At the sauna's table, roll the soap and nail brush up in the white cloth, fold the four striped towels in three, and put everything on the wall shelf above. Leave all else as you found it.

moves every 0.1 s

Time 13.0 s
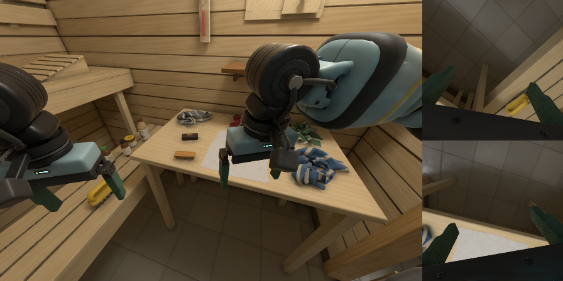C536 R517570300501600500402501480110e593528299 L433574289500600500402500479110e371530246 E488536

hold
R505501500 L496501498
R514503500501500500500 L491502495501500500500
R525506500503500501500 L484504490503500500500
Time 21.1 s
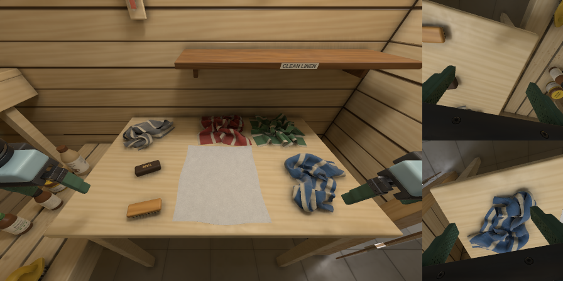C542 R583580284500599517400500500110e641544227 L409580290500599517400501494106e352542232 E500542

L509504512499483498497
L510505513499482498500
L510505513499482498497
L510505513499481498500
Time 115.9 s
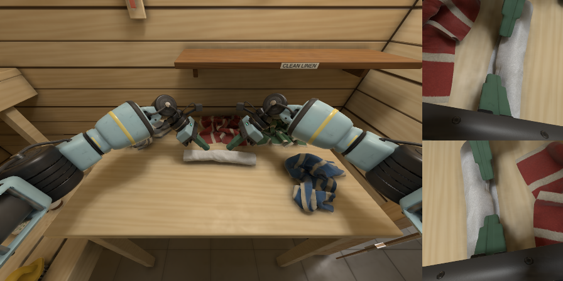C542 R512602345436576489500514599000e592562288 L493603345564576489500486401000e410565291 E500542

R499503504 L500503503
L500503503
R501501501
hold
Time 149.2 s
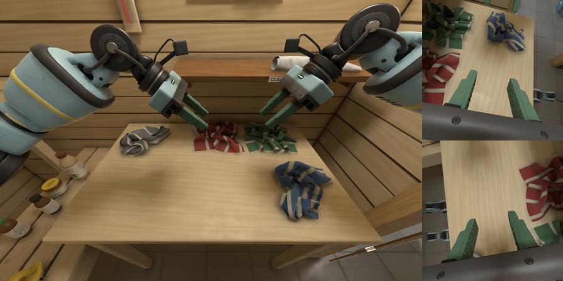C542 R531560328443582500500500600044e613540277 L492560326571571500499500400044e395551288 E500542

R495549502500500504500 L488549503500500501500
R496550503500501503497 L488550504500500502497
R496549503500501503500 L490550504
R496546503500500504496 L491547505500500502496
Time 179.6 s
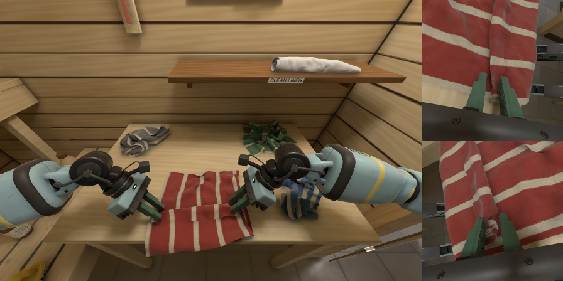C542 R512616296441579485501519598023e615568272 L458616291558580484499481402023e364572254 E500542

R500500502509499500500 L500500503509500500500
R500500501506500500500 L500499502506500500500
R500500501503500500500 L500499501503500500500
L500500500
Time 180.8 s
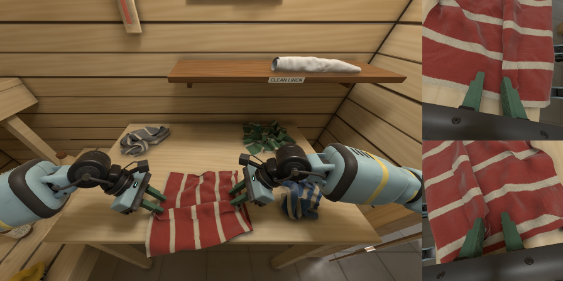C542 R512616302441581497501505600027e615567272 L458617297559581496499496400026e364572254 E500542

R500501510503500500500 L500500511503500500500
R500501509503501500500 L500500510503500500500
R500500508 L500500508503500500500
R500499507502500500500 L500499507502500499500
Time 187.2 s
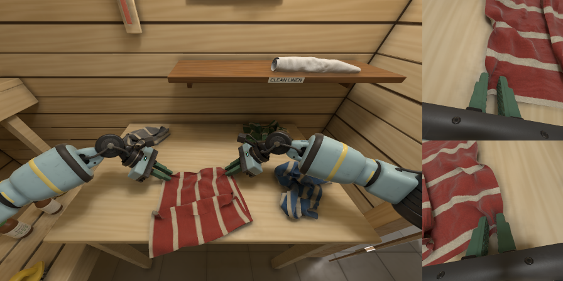C542 R510619329433574501501500600013e606572279 L458619324567574500499500400015e373577264 E500542

hold
R500505500499500500493 L500504501500500501493
R500505500499500500493 L500505501500500501493
R500504500 L499504500500500500495
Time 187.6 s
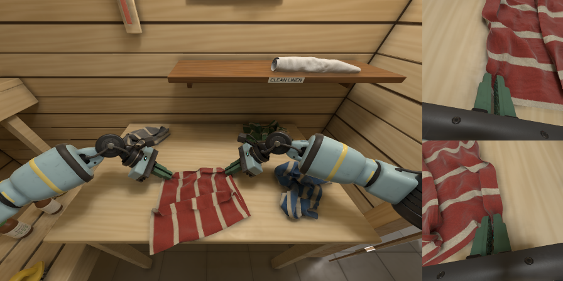C542 R510619329432574501501500600006e606572279 L458619324567574500499500400006e373577264 E500542

hold
hold
R500505500500499499490
hold
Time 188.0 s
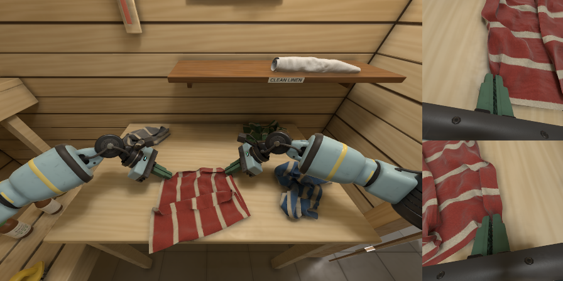C542 R510619329432574500501500600004e606572279 L458619324567574500499500400002e373577264 E500542

hold
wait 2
R500503497 L500503501499500501500
R501501494 L500502500
R501497492 L500498500
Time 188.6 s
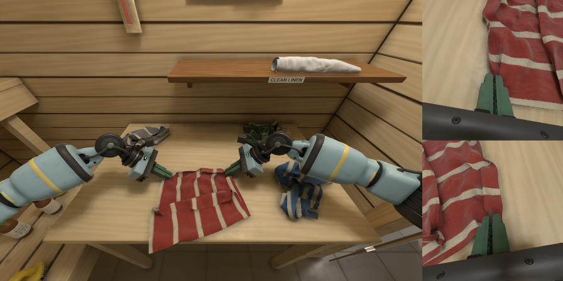C542 R511618327433574500501500600004e606572278 L458618324567574499499500400002e373577264 E500542

R500492490499500499500 L500492499500500501500
R501486490 L500486499500500501500
R501483490 L500483498
R501479491 L500480498
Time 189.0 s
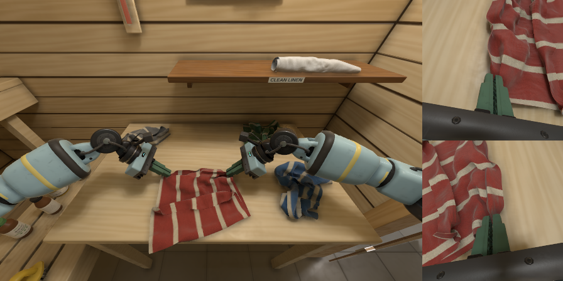C542 R511612323433575500501501600004e609570277 L458613323566575499499499400002e372575264 E500542

R501476492 L500476498
R502470494 L501470496
R501465494500500500500 L501465494
R502460494 L501460493
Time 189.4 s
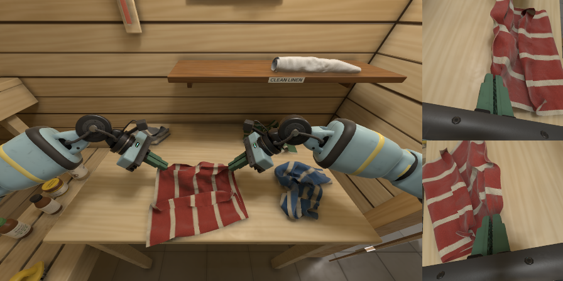C542 R511599320434575500501501600004e611564277 L458599321566575499500500400002e371570265 E500542

R502457494e504478501 L501457493
R501457494e502477502 L501457492
R501458493 L501457492
R501458492501500500500 L501458492501500500500
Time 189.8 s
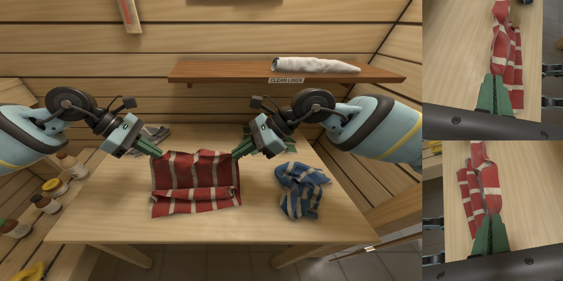C542 R512580318434575500501501600004e613555277 L458580318566575500500500400002e370564266 E500542

R500457492503500500500 L501457492502500500500
R500456491503499500500 L501457491503500500500e499480503
R500456490503499500500 L500456491503500500500e499479503
R500456491503500500500 L500456491503500500500e500480503
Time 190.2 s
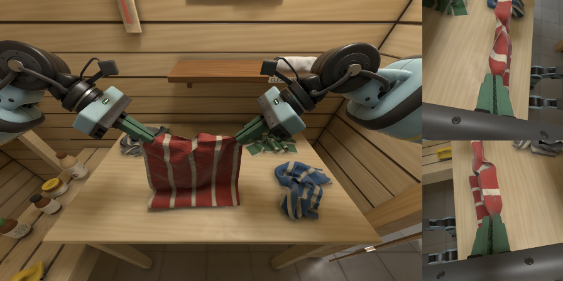C542 R512561314434575504501496600004e613547277 L458561314566575503500504400002e370555268 E500542

R500456491503500500500 L501456491503501500500
R500457491503500500500e497475500 L501457491503501500500
R500458492503500500500 L501458492502500499500
R499459492503500500500 L500459492503500499500
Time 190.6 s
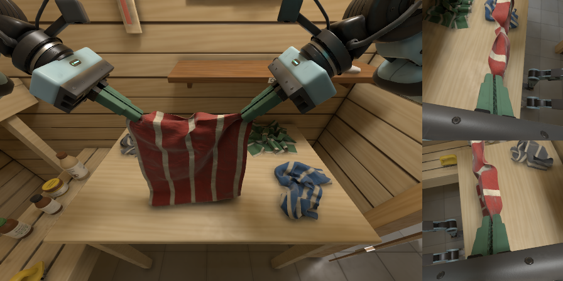C542 R512545311434575507501492600004e612537277 L459545311566575505500508400002e371547270 E500542

R499461492503499500500 L500461492503500500500
R500461493503499501500 L501461493503500500500
R500461493503500501500 L501461494503500500500
R500462494503500500500 L501462494504500500500
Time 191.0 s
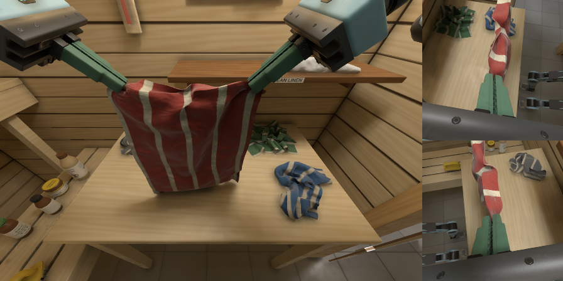C542 R512526307434574510501487599004e609529278 L459526308566574509499513401002e374538272 E500542

R499464494503500500500e492477498 L500464494504500500500
R499472495503500500500 L500472495
R500480497 L501480497502500500500
R500489499501500500500 L501490499
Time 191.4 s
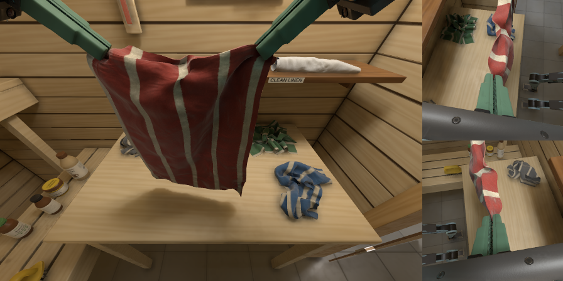C542 R512515306434574513501484599004e606521277 L459515306566574512500516401002e378531274 E500542

L500497500
hold
hold
hold
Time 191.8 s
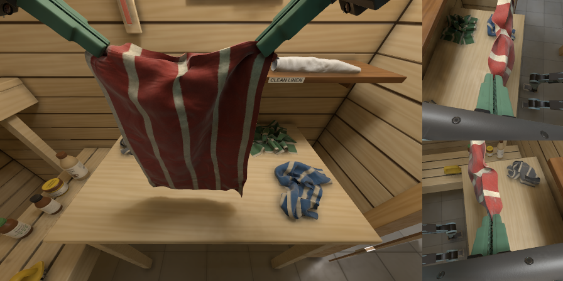C542 R512514306434574513501483599004e606521277 L459514306566574512500517401002e378531274 E500542

L500500500
hold
hold
hold
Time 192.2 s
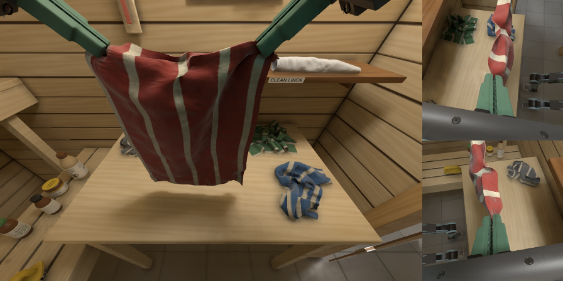C542 R512514306434574513501483599004e606521277 L459514306566574512500517401002e378531274 E500542

hold
hold
hold
hold
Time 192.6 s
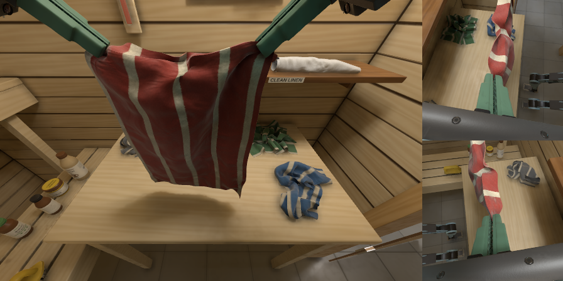C542 R512514306434574513501483599004e606521277 L459514306566574512500517401002e378531274 E500542

hold
hold
hold
hold
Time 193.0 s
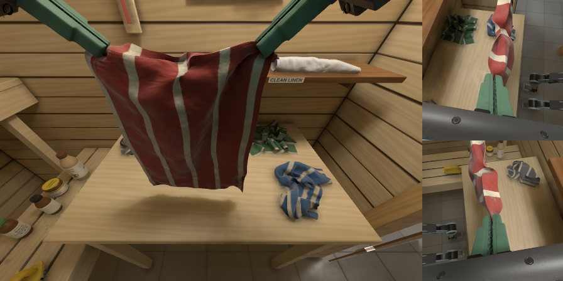C542 R512514306434574513501483599004e606521277 L459514306566574512500517401002e378531274 E500542

hold
hold
hold
hold
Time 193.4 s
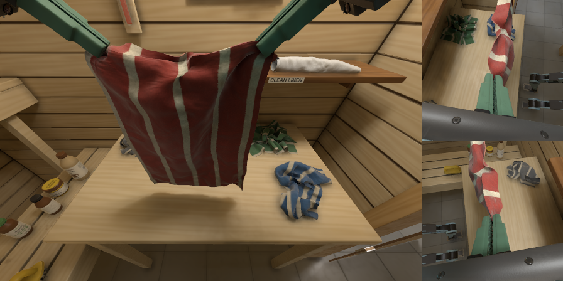C542 R512514306434574513501483599004e606521277 L459514306566574512500517401002e378531274 E500542

hold
hold
hold
hold
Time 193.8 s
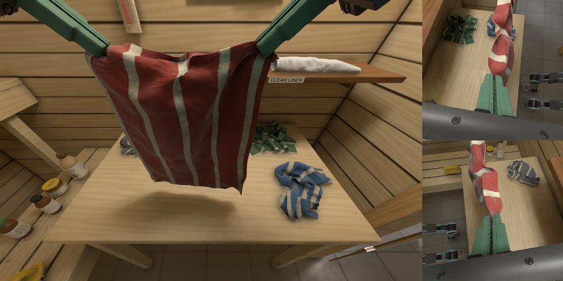C542 R512514306434574513501483599004e606521277 L459514306566574512500517401002e378531274 E500542

hold
hold
hold
hold
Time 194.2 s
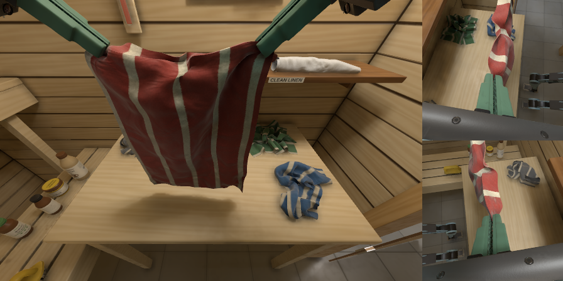C542 R512514306434574513501483599004e606521277 L459514306566574512500517401002e378531274 E500542

hold
hold
hold
R504500494497500500500 L502500494497500500500
R509500487494500500500 L504500487494500500500
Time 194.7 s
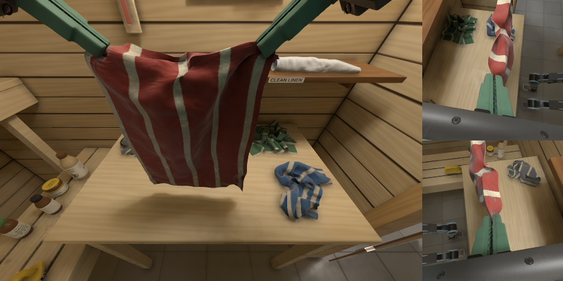C542 R512514305434574512501485599004e606521277 L459514305566574511500515401002e378531274 E500542

R514501480491500500500 L506500479490500500500e499496498
R516501474488499501500 L507500474487500500500
R516501472486499501500 L507500472486500500500
R513501472486499500500 L507501471486501499500
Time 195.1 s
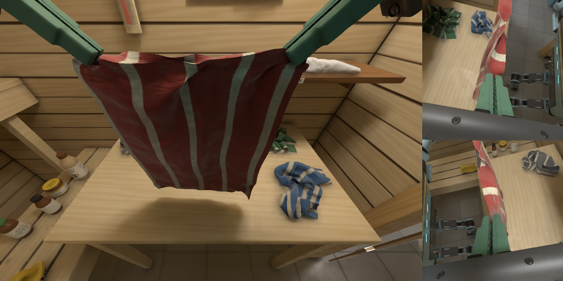C542 R519515295433574499501502600004e611523274 L462515295566575498500498400002e378530274 E500542

R509501472486499500500 L504500472486501499500
R505502471487500500500 L501501472487500500500
R502504470488500500500 L500503469488500500500
R501506468489499500500e508501492 L500507467489500500500
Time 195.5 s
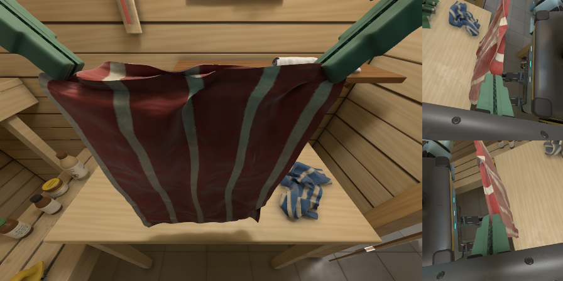C542 R521516282433573485501521598004e615525271 L464515282567573484500479402002e376531272 E500542

R500510467490499500500 L499510467490500500500
R500513467490500500500 L499513468490501500500e487506488
R500516472490500500500 L499516472490501500500e487508488
R500517478490500500500 L499518477490500500500e490511491
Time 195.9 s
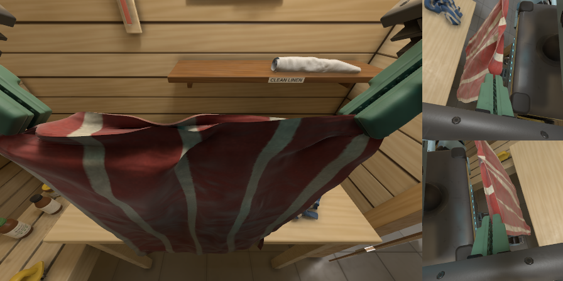C542 R521521268433569475501535594004e620527267 L463521269567569474499465406002e371533268 E500542

R500519487493499500500 L499519487492500500500
R500521495495499500500 L499521495495500500500
R500525499 L500525499
R501529500 L500529500
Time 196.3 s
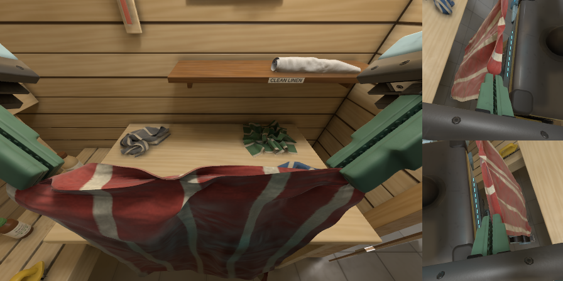C542 R521530265433567469500542591004e622533266 L463530265567567468500457410002e368540265 E500542

R501532500 L500531500
R500532501 L499532501
R500530501 L499531501
R500528501 L499528501
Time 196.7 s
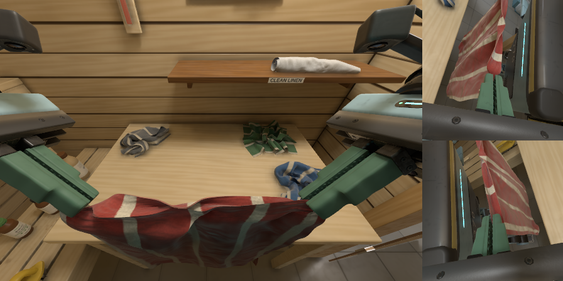C542 R521544265433567468500542591004e626540263 L463544265567567468499458409002e364547261 E500542

R500524504503501499500 L499524503503500501500e494506491
R500520508505501499500 L499520508505500501500
R499517515506500500500e501503499 L498517515506500500500
R498515523507500500500 L498516523507500500500
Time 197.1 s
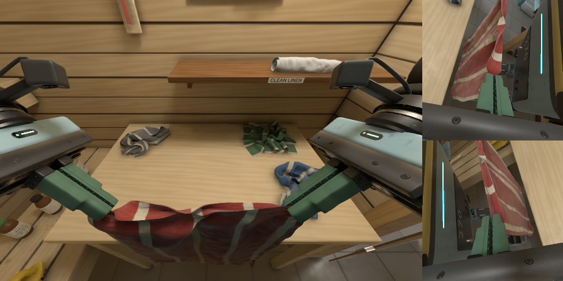C542 R521553268433569473500537593004e627543262 L463553268567569472499463407002e362550258 E500542

R498514529507500500500 L497514529507500500500
R497513532507500500500 L497513532507500500500
R497514533507500500500 L496513533508500500500
R497514532507500499500 L496514532508500501500e502503503
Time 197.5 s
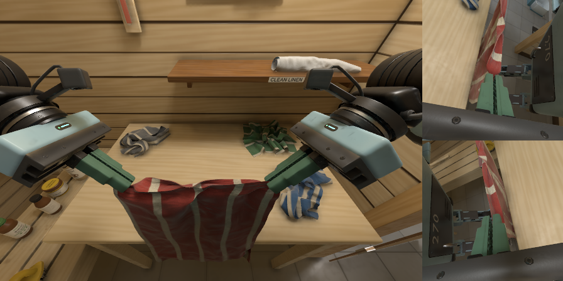C542 R519559281433571480500527596004e624545265 L462558281567571480499473404002e364553260 E500542

R497515529506501499500 L497515529506500501500
R498515526506501500500 L497515526505500500500
R498517524505500500500 L497517524504499500500
R497517523504500500500 L497517524504499500500
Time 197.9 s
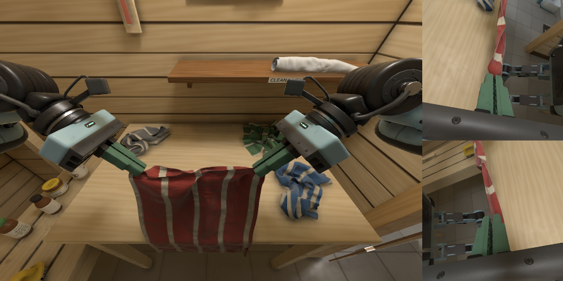C542 R518566293433573486500518598004e622549269 L460566293567573485499481402002e365556261 E500542

R497517524503500500500 L497518524504500500500
R498517524503500500500 L497518523504500500500
R498518523503500500500e494505506 L498518522503500500500
R498518522503501500500 L498518522503500500500
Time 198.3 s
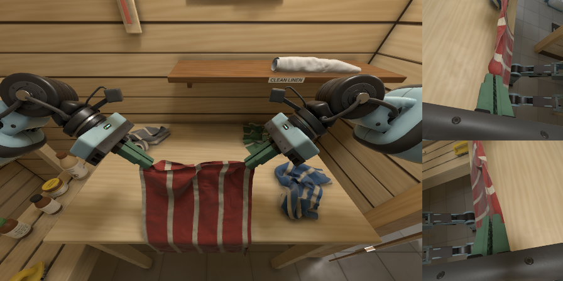C542 R517574303433573489500514599004e619552272 L459573303567573489499486401002e367559263 E500542

R498518522504501500500 L497519523504500500500
R499519522504500500500 L498519522504499500500
R500520522503500500500 L499519521503499501500
R500520521503500500500 L500520521503500501500
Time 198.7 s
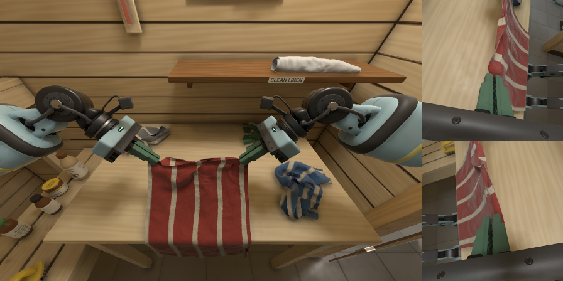C542 R516582312433574493500509600004e616556274 L459582312567574493499490400002e369563265 E500542

R500521520503500500500 L500521521503500500500
R500521520503500500500 L500521520503500500500e505505504
R501521519 L500522519503500500500
R501521519503501500500 L500521519503500500500
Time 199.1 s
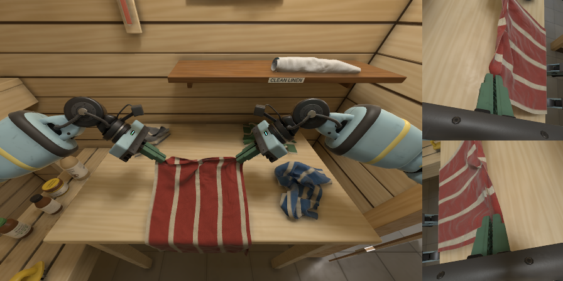C542 R516591321433574496500506600004e613560276 L459591321567574495499495400002e372566268 E500542

R501523519503501500500 L499522519502500500500
R500522519503500500500 L500521520503499500500
R500521520503500499500 L500521520503499500500
R500519521 L500520520503500501500
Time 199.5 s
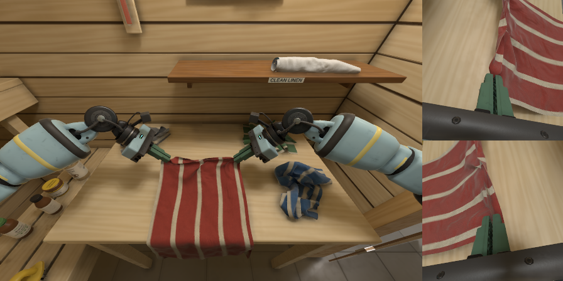C542 R516600328433574498500502600004e610565278 L459599329567574498499498400002e376570270 E500542

R500518521501500500500 L500519521
R501518522 L500518522
R501517523 L500517523
R500516523e486503508 L500516523
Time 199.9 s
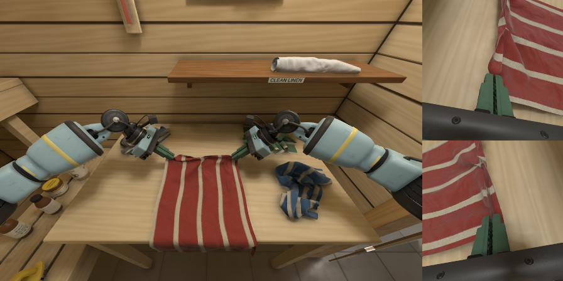C542 R516609339433574499500501600004e604568281 L459608339567574499499499400002e382573274 E500542

R500512519 L500512519
R500508514 L499508514
R500504507 L500504507
L500501502
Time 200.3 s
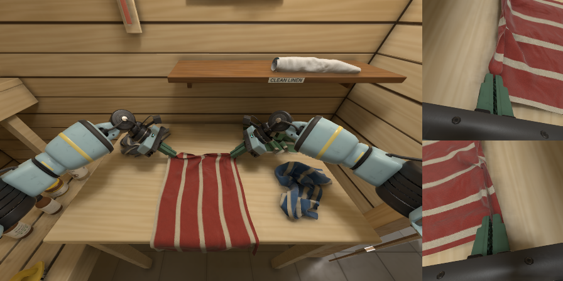C542 R516613345433574500500501600004e600569283 L459612345567574499499499400002e387575278 E500542

R500500500
hold
hold
hold
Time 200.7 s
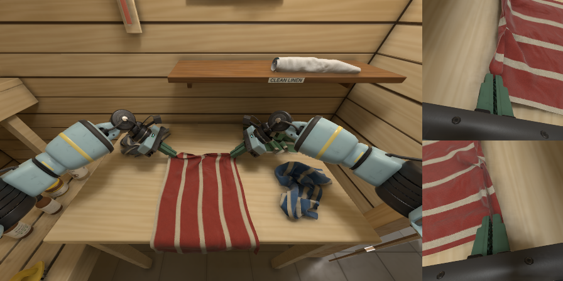C542 R516613345433574500500500600004e600569284 L459612345567574499499500400002e387575278 E500542

hold
hold
hold
hold
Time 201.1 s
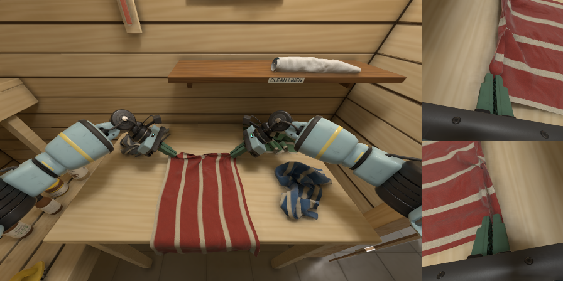C542 R516613345433574500500500600004e600569284 L459612345567574499499500400002e387575278 E500542

hold
hold
hold
hold
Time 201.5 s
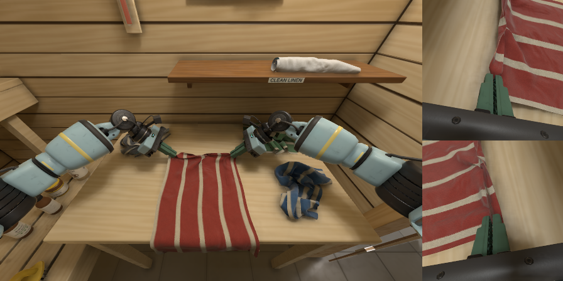C542 R516613345433574500500500600004e600569284 L459612345567574499499500400002e386575278 E500542

hold
hold
hold
hold
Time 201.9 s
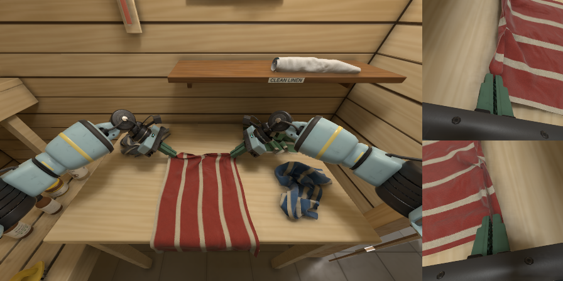C542 R516613345433574500500500600004e600569284 L459612345567574499499500400002e386575278 E500542

hold
hold
hold
hold
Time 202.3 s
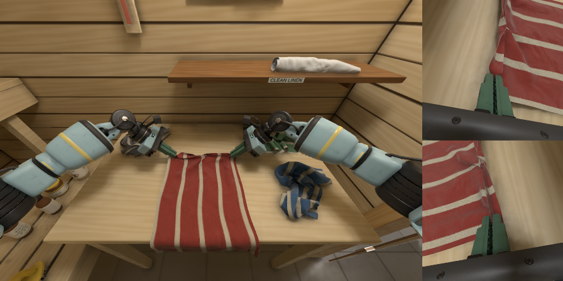C542 R516613345433574500500500600004e600569284 L459612345567574499499500400002e386575278 E500542

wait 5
R501501502 L499501503
R501502505 L499502505
R501504507 L500504507
R501505509501501500500 L500505509501500500500
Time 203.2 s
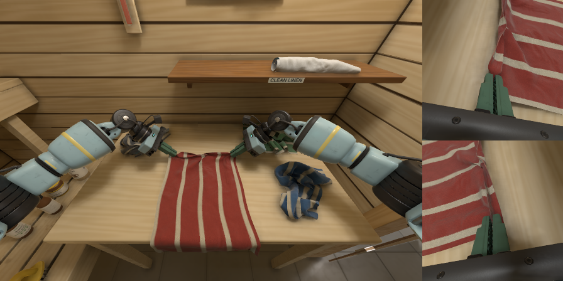C542 R517613347433574500500500600004e598570284 L459613347567574499499499400002e388575279 E500542

R501505509 L499505510
R501505510 L499505510
R501505510 L499506510500499500500
R501505509 L499505510
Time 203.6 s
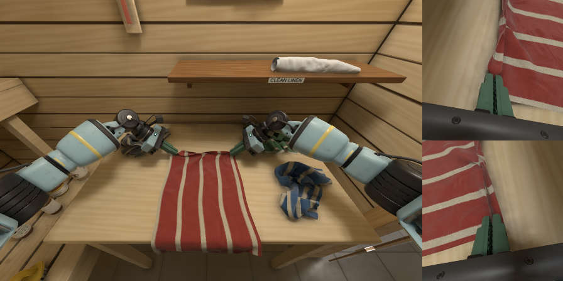C542 R517616351433574501501500600004e595570286 L459616351567574500499500400002e392575281 E500542

R501504507 L499504508
R501503506 L499503506
hold
hold
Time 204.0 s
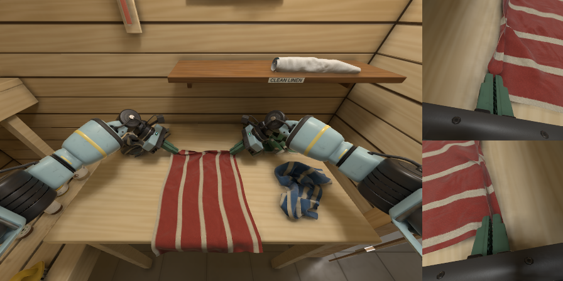C542 R517617353433574501501500600004e593571286 L459617354567574500500500400002e394575282 E500542

hold
hold
hold
hold
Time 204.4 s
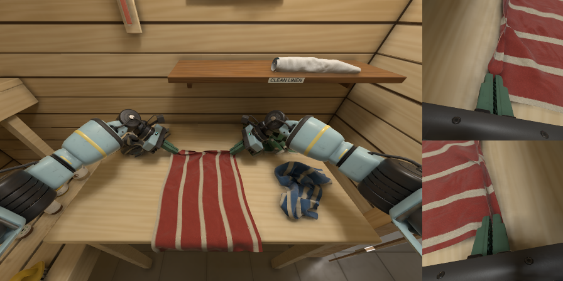C542 R517617353433574501501500600004e593571286 L459617354567574500500500400002e394575282 E500542

hold
hold
hold
hold
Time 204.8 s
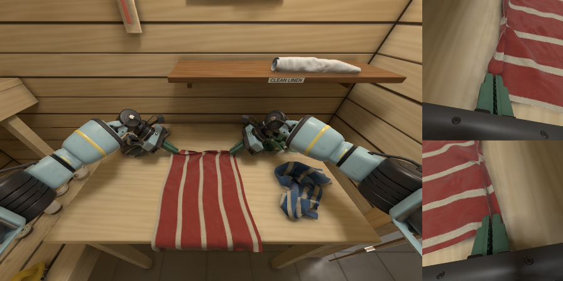C542 R517617353433574501501500600004e593571286 L459617354567574500500500400002e394575282 E500542

hold
hold
hold
R500502501 L500502501
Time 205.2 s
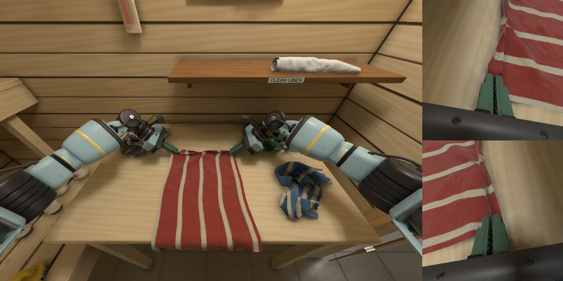C542 R517617353433574501501500600004e593571286 L459617354567574500500500400002e394575282 E500542

R499503502 L500503502500501501500
hold
hold
R500500500
hold
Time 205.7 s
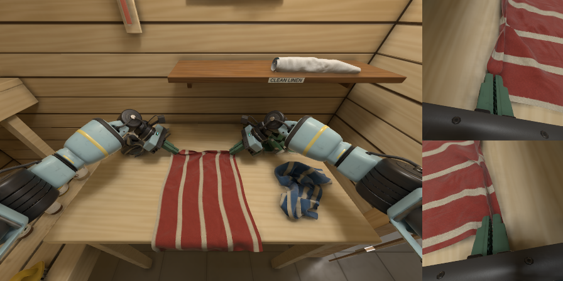C542 R517618354433574501501500600004e592571287 L459618354567575499499500400002e395575283 E500542

hold
R500501500 L500501500
L500502500
R501501500
R501501500
